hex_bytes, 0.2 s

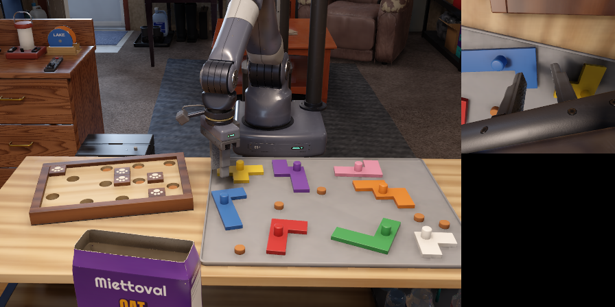R -30 615 1170, -1 100 0, -46 0 89, 36. Base. Camera 1548, 0 44 90, 100 1 0

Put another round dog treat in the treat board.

58D6B28038067F382AAB2800800800
